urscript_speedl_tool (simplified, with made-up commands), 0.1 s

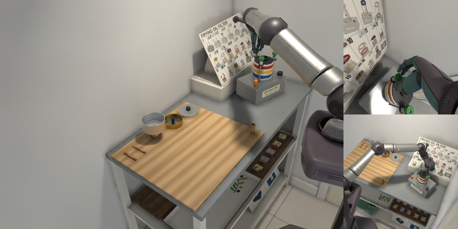R 400 657 1440, -1 100 -1, 69 2 72, 31, tips 15 24 124, 24 70 125, 6 70 125, -10 40 66, -22 39 59. Base. Camera 1769, -5 59 81, 100 8 0

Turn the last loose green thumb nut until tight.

speedl(in_tool([-0.001, -0.006, 0.009, 0.02, -0.03, -1.80]), a=5)
rq_move(173)
set_thumb([0.000, 0.000, 0.000])
set_index([0.000, 0.000, 0.000])
set_middle([0.000, 0.000, 0.000])
set_ring([0.000, 0.000, 0.000])
set_little([0.000, 0.000, 0.000])
set_base([0.000, 0.000, 0.00])
